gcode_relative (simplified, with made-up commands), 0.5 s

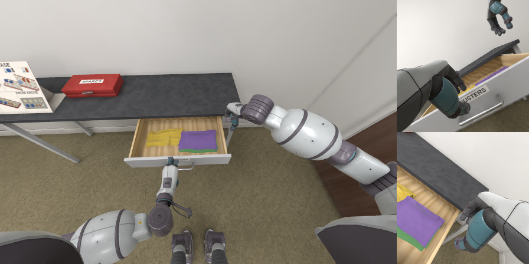R 598 -189 902, 0 0 -100, 99 11 0, 48, tips 21 24 153, 30 92 155, 6 93 155. L 397 106 796, 59 -1 -80, -80 -1 -59, 34, tips 21 -31 153, 30 -85 155, 6 -85 154. Base. Head -2 56. Camera 159 -3 1478, 56 -2 -83, -4 -100 0

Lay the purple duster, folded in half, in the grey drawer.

T1 G91 G1 X0.0 Y0.0 Z0.0 A0.0 B0.0 C0.0 S48.9
T2 G91 G1 X-8.3 Y-7.0 Z-45.5 A-0.1 B-3.3 C0.0 S34.1
